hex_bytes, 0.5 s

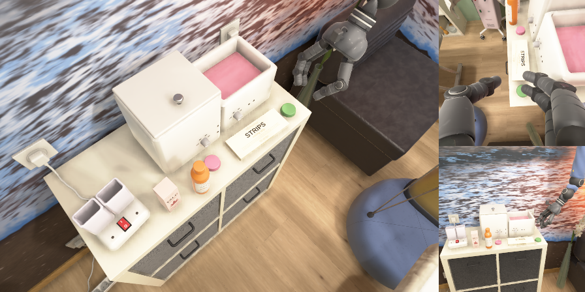R 260 635 503, -45 80 -39, -57 8 82, 41, tips 0 -33 175, 15 31 177, -15 31 177. Camera 802, 2 89 45, 100 -2 0

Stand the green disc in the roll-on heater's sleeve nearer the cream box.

6768849DC692737887AD8800800800800800800800800800
